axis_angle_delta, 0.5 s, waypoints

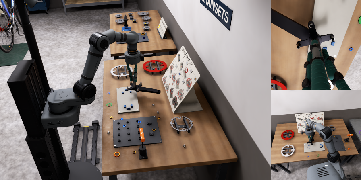R 515 222 138, 0 1 -100, -61 -79 0, 23. Base. Camera 447 -1263 1070, 4 82 -57, 100 -8 -5

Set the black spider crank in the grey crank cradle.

position: -3.7 1.7 -1.5; rotation: 0.00 0.01 -1.00 41.9; gripper: 0.0
